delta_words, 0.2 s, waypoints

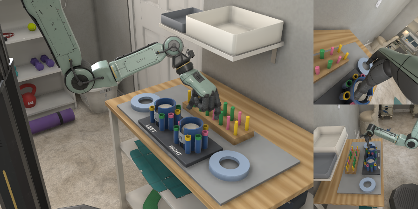R 149 681 1108, 1 100 0, 77 0 -64, 70, tips 20 -6 148, 20 112 150, 8 53 90, -13 48 80. Base. Camera 857, -2 51 86, 100 4 0

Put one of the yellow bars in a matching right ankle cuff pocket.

R right 14 down 1 away 2 ccw 5 close 11t500507501i500490500m500500500r500500500 B500500500
